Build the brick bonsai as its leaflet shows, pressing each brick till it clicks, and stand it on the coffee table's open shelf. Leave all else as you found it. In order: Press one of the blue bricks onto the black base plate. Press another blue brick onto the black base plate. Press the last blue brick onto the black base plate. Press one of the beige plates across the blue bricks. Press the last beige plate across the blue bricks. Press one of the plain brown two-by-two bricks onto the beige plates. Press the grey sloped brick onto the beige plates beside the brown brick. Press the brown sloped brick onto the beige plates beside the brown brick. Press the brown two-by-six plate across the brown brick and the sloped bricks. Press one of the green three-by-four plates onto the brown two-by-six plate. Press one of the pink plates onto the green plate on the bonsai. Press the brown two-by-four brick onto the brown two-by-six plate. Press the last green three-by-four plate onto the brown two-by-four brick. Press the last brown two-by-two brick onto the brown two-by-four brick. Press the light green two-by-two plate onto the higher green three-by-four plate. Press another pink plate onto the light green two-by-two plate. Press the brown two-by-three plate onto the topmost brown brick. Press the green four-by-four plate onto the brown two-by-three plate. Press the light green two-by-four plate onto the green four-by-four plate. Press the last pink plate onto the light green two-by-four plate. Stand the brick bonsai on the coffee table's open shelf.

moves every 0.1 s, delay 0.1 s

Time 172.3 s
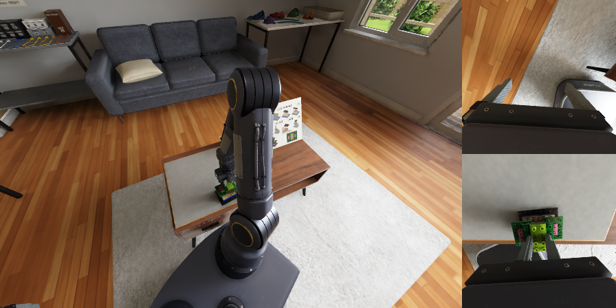C550 R497675347500600500588500548024e512544326 L343665224500600500566500575110e394554201 E451550

hold
hold
hold
hold
R500501500
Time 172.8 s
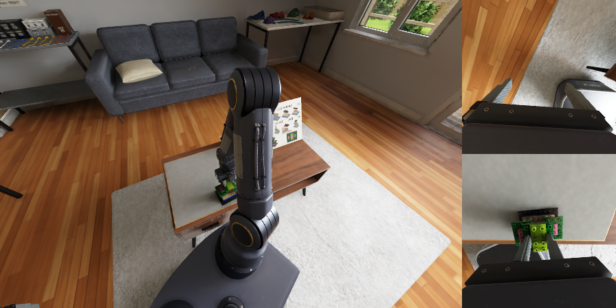C550 R497675347500600500588500548034e512544326 L343665224500600500566500575110e394554201 E451550

R500500502
R503495511500499500500
R506491524500497500504
R509492540500495500500
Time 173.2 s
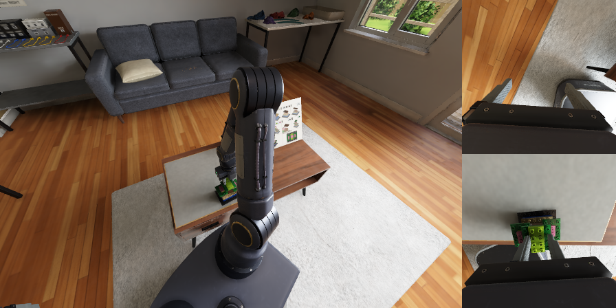C550 R497673350500600500587500549038e513544325 L343665224500600500566500575110e394554201 E451550

R511496553500493500500
R513499559500490500500
R513500560500489500500
R513501559500489500500
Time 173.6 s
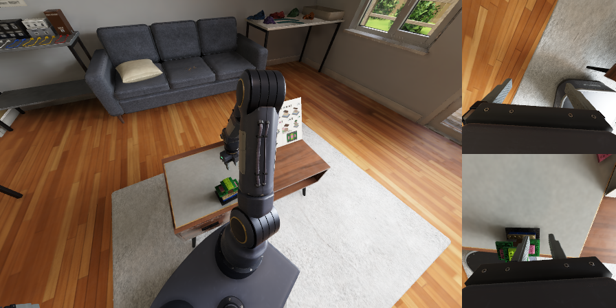C550 R502671373500600500581500559038e516548331 L343665224500600500566500575110e394554201 E451550

R513501558501488500500
R513501558501488500500
R513502558501488500500
R513505559501488500500
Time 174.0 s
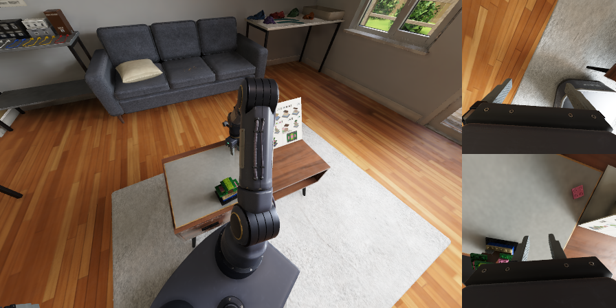C550 R507671398500600499569500572038e518557343 L343665224500600500566500575110e394554201 E451550

R513509559501488500500
R511517556501489500500
R511526552501490500500
R509537541501492500500
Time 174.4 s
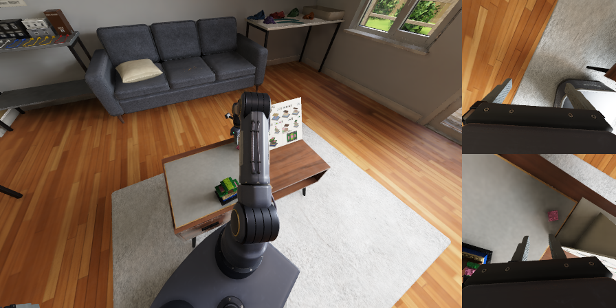C550 R513678425500600499554500584038e519579359 L343665224500600500566500575110e394554200 E451550

R506544528501493500500
R502540514
R502531505501499500500
R500517501
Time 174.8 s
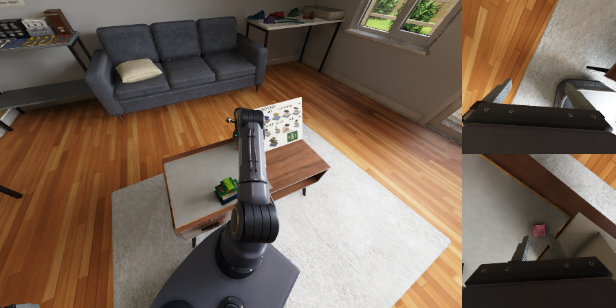C550 R515692432500600499549500587038e519595365 L343665224500600500566500575110e394554200 E451550

hold
hold
hold
R500510499
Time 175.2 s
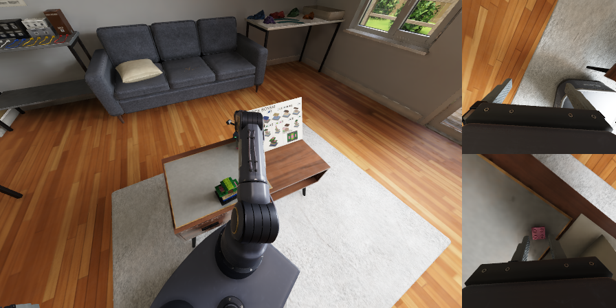C550 R515695432500600500549500587038e519598366 L343665224500600500566500575110e394554200 E451550

R500518499
R500517499
R500510500
hold
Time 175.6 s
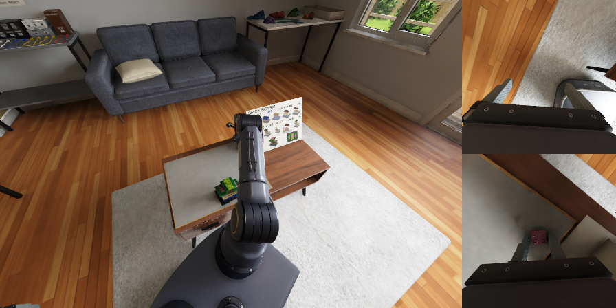C550 R515701432500600500549500587038e518602366 L343665224500600500566500575110e394554200 E451550

hold
R500500500500500500462
hold
hold
hold
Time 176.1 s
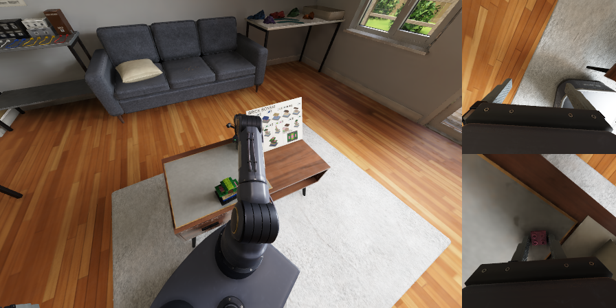C550 R515702432500600500549500587037e518603367 L343665224500600500566500575110e394554200 E451550

hold
hold
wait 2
R500486499
R500469499500502500500
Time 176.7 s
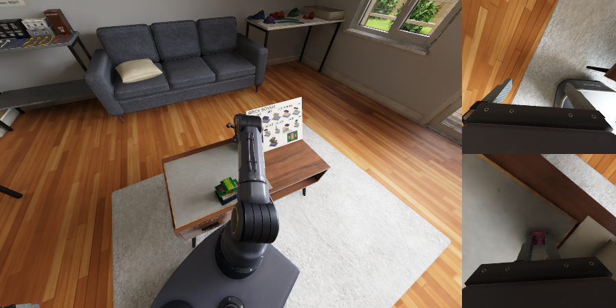C550 R515701432500600500549500587024e518603366 L343665224500600500566500575110e394554200 E451550

R499454497500504500500
R499448492500505500500
R498443487500506500500
R497444481500507500500
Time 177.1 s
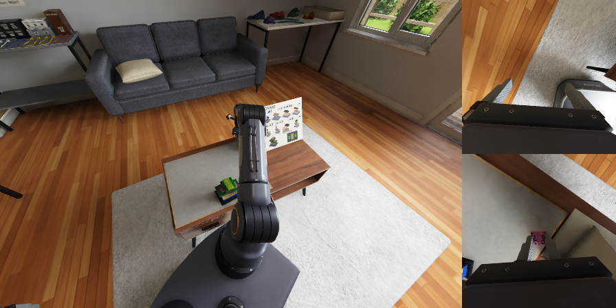C550 R514681430500600500554500584024e519588363 L343665224500600500566500575110e394554200 E451550

R494449472500508500500
R493455463499509500500
R492466455499509500500
R490476449499509500500
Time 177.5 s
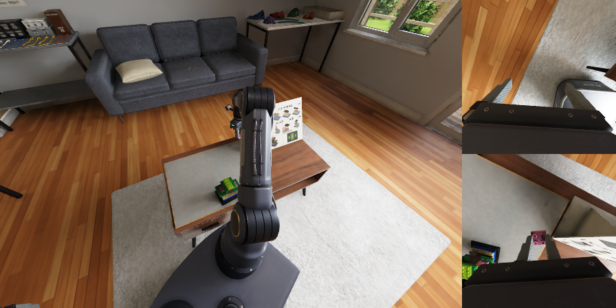C550 R512660418500600501564499577024e519567351 L343665224500600500566500575110e394554201 E451550

R489485444499509500500
R488493442499509500500
R488499442500509500500
R488501440500510500500
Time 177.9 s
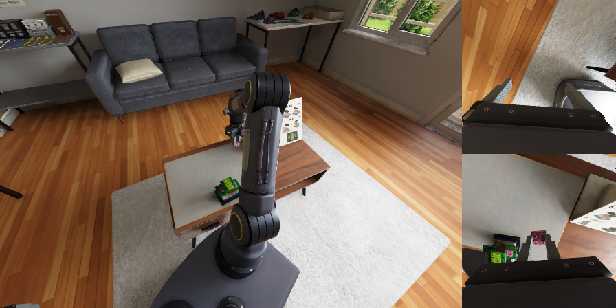C550 R507654394500600500574499568024e521551335 L343665224500600500566500575110e394554201 E451550

R489502442499509500500
R488503442499508501500
R488507442499508500500
R489512442499508500500
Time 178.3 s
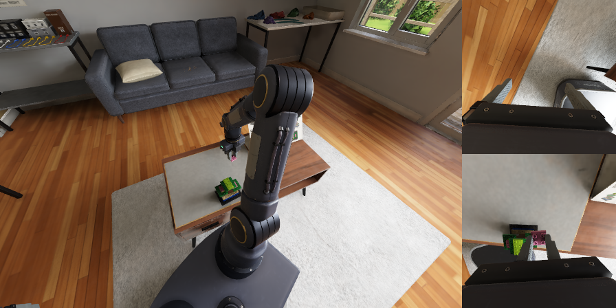C550 R501655369500600501582500557024e525542322 L343665224500600500566500575110e394554201 E451550

R490520448500507500500
R492525458500505501500
R495527472499503500500
R498526485499503500500
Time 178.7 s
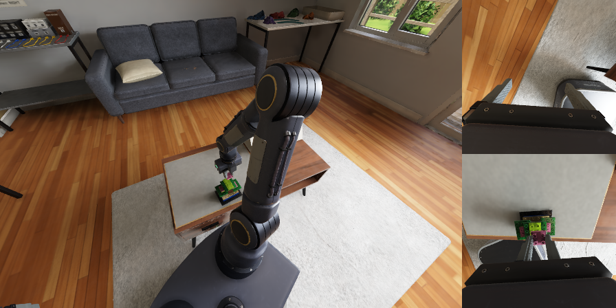C550 R497663349500600500587500550024e526540317 L343665224500600500566500575110e394554201 E451550

R499520495
R500512499
R500507500
R501504501
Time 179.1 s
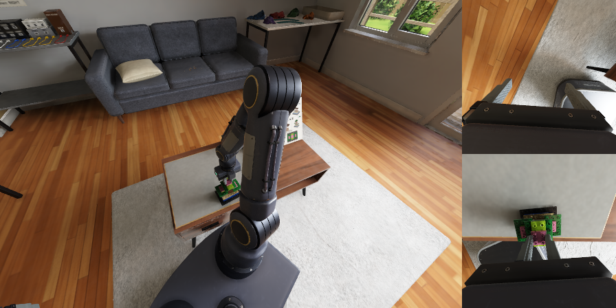C550 R497670346500600500588500548024e520542323 L343665224500600500566500575110e394554201 E451550

hold
hold
hold
R500503500
R500505500
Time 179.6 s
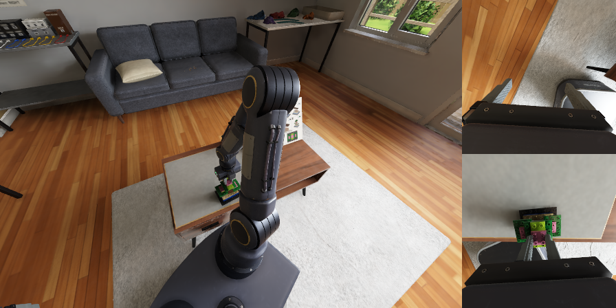C550 R497671347500600500588500548024e519543324 L343665224500600500566500575110e394554201 E451550

R500505500
R500504500
R500505500
R500506500
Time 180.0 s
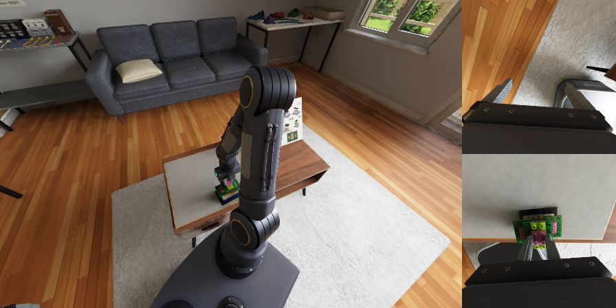C550 R497672347500600500588500548024e518544325 L343665224500600500566500575110e394554201 E451550

R500507500
R500507500
R501506500
hold
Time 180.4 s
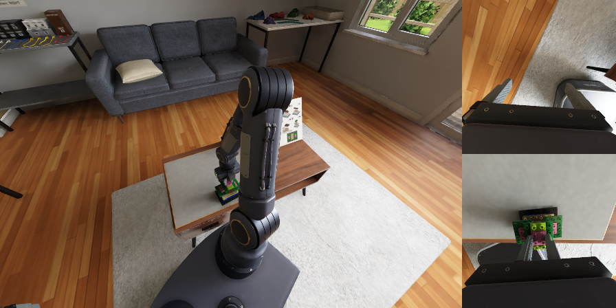C550 R497673347500600500588500548024e517544326 L343666224500600500566500575110e394554201 E451550

hold
R500504500
R500501500
hold
R501501499501500500510
R501501499
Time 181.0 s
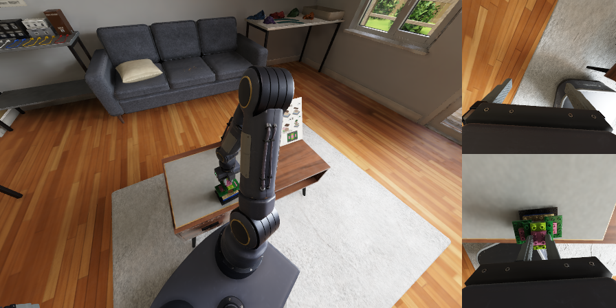C550 R496673347500600500588500548024e518544326 L343665224500600500566500575110e394554201 E451550

hold
hold
hold
hold
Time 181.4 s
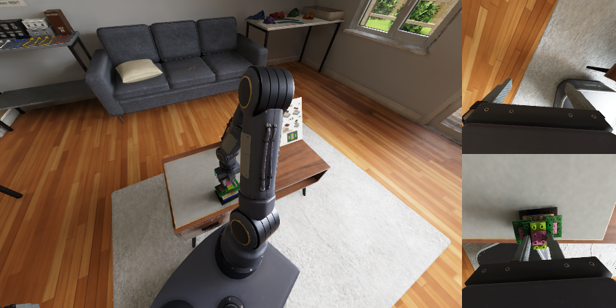C550 R497673347500600500588500548034e518544325 L343665224500600500566500575110e394554201 E451550

R500500500
R500496500
R500492500
R501488500
R500486500
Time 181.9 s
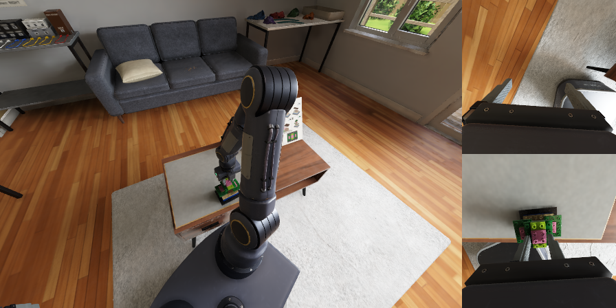C550 R497671347500600500588500548034e519543323 L343665224500600500566500575110e394554201 E451550

R500491499
hold
hold
R501501500
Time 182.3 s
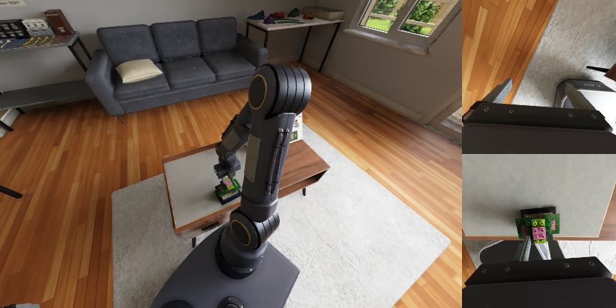C550 R496667347500600501588500548034e523541320 L343665224500600500566500575110e394554201 E451550

B500501500
B497509500
B493524500
B490538500
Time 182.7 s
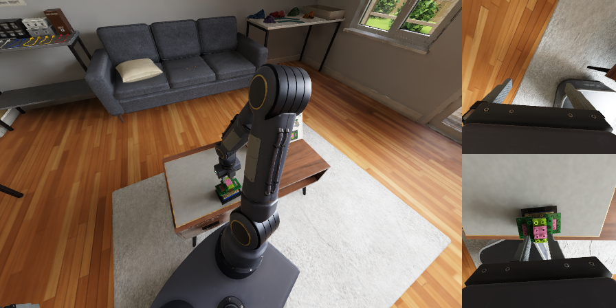C551 R496667346500600500588500548034e523541320 L343665224500600500567500575110e394554201 E451550

R499500498500500500500 B488545499
B489541499
B492531500
B496515500
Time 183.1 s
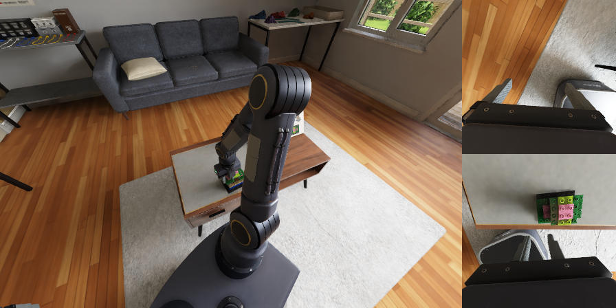C550 R497666347500600500588500548034e524541322 L343666224500600500566500575110e395554203 E451550

hold
hold
hold
hold
